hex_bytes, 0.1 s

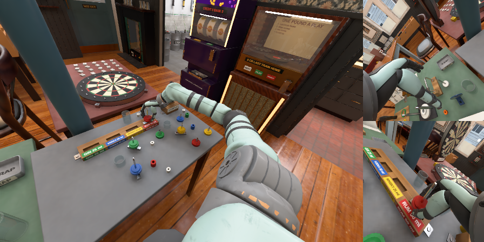R -124 463 520, -18 95 -24, -90 -6 43, 35, tips 12 14 104, 17 62 105, 3 62 105. L -482 230 28, 0 100 0, 79 0 -61, 81, tips 13 10 103, 18 -89 104, 3 -90 105. Base. Head -52 37. Camera 514, 7 67 74, 99 -11 0

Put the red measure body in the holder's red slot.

7F080C80F83C82C814C02800800800800800800800800800800800800800800800000800800800800800800800800800800800800800800
